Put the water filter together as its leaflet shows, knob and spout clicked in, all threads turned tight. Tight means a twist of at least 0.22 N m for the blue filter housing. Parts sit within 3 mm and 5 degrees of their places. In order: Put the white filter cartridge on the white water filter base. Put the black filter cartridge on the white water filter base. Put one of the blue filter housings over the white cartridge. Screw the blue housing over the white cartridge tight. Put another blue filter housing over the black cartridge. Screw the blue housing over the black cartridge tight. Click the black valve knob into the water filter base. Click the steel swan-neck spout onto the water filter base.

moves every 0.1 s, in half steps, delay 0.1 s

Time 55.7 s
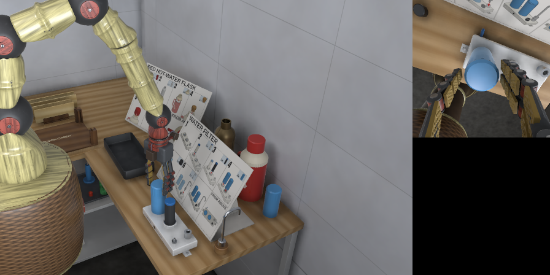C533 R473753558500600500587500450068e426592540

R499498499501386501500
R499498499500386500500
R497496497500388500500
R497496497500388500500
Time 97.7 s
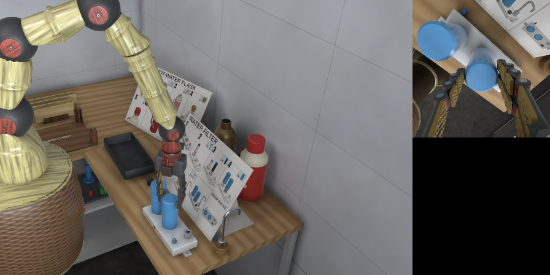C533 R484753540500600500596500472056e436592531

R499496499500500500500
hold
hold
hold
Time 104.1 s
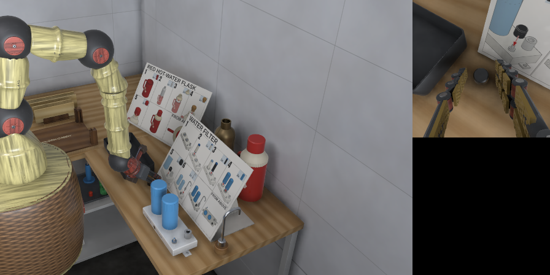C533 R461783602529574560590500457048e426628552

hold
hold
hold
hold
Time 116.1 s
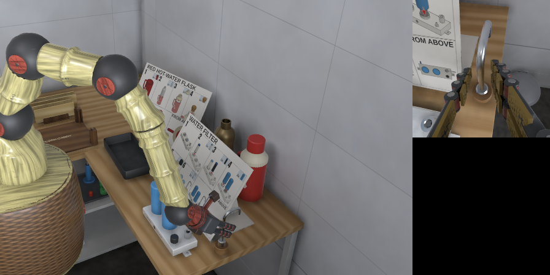C533 R530763519552568551570500428034e450622496

hold
hold
hold
hold
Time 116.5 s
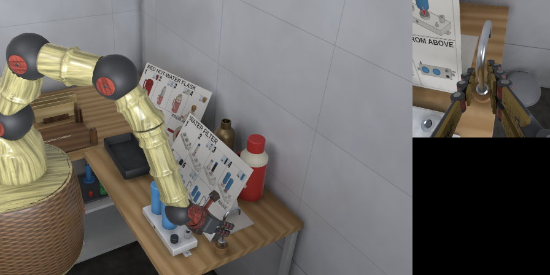C533 R531763519552568551570500428016e451622496

hold
hold
hold
hold
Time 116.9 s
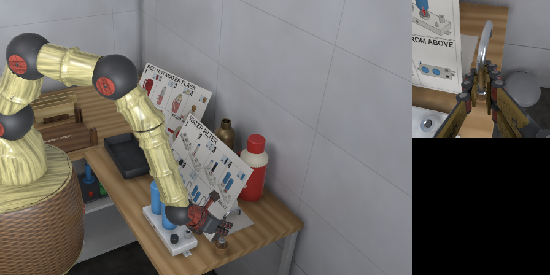C533 R531763519552568551570500428008e450622496

hold
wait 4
R496494502
hold
hold
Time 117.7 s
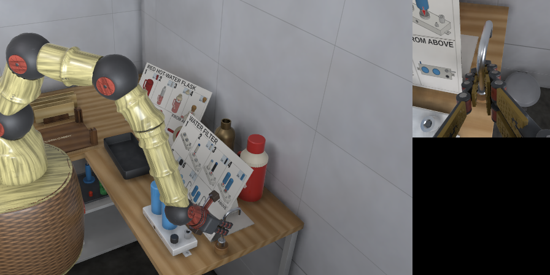C533 R531763519553568551570500428008e450622496

hold
R497476500
R497456500
R492442500500504503500
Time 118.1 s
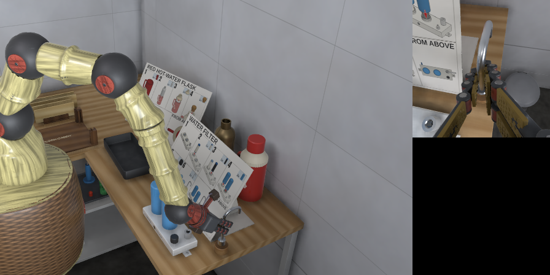C533 R531761519553568551570500428008e450621496

R486442501496508507500
R480454501492524517500
R476468499487538526500
R473480500486548530500
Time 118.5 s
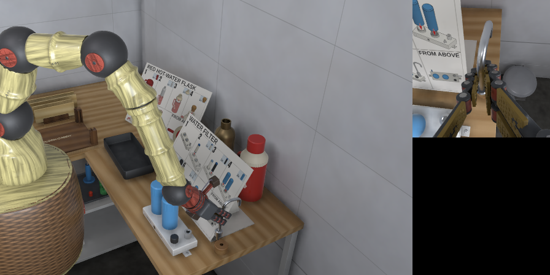C533 R527751519552574542560503420008e444609500

R473482500485552527500
R473486497488556522500
R473486497489556515500
R473488497490554510500
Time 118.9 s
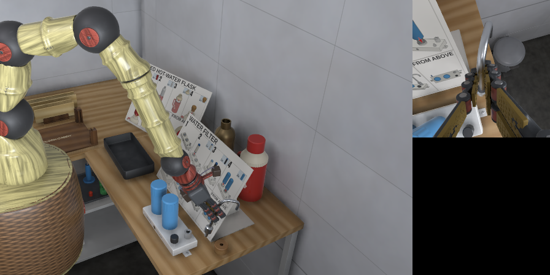C533 R523748518549586516526503403008e438598511

R473488500492550506500
R476490502493546502500
R477490501494542497500
R480490498494540495500
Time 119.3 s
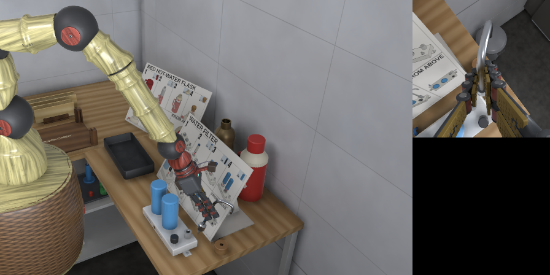C533 R518746518548588495492499400008e423601519

R480490498494542492500e451538523
R477492501491550486500
R476492499489552482500
R472492501486550476500e500518533
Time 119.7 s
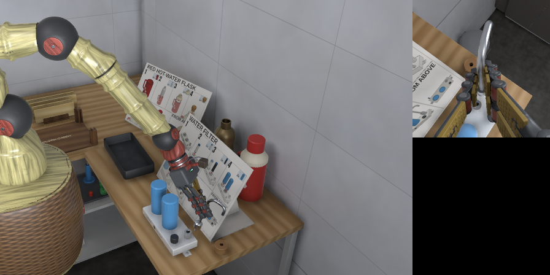C533 R514745518549584475459496409008e410610523

R473494502486546474500e517512538
R473504508486542474500e524522542
R475508509489532476500e527526539
R483506506492518485500e519518526
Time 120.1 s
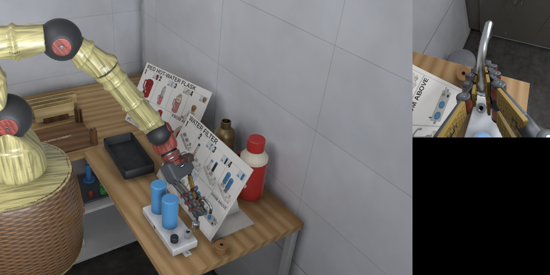C533 R508745519551572452433499426008e410614531

hold
hold
hold
hold
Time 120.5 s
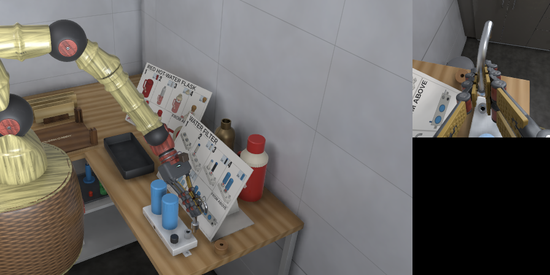C533 R507746520552568448429500430008e412616534

hold
R500498497
R501498496
hold
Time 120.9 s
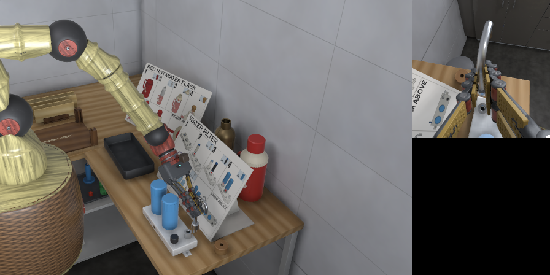C533 R507746520552568448429500430008e412616534

hold
hold
R486500509
R477504522
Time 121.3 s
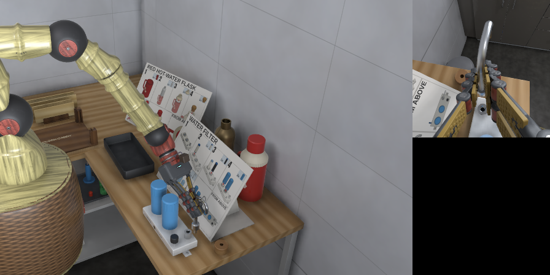C533 R507746520552568448429500430008e412616534

R473506526
R476506526499498501500
R481510518
R489510509
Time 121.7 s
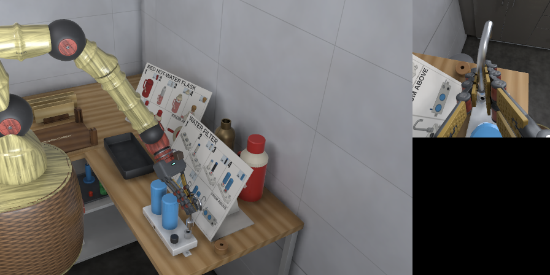C533 R502748525552568448430499429008e411616536

R494506500
R499500499
hold
hold
hold
